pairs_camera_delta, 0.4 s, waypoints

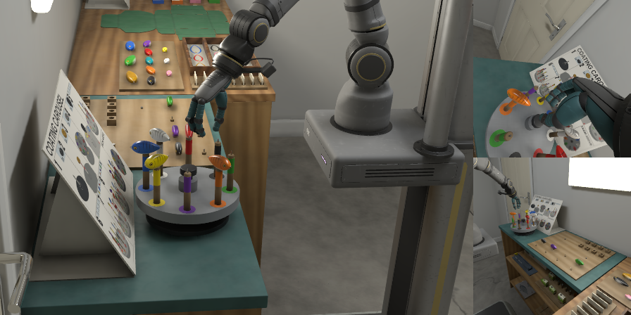R -57 -58 1461, -4 91 42, -78 23 -58, 25, tips 12 21 104, 20 59 105, 5 58 105. Base. Camera 785, 5 -90 -43

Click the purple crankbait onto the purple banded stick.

position x=-65 y=-61 z=+147 rotation rx=-0.3 ry=+10.8 rz=+5.3 thumb thumb_x=+0 thumb_y=-1 thumb_z=+0 index index_x=+0 index_y=+1 index_z=+0 middle middle_x=+0 middle_y=+0 middle_z=+0
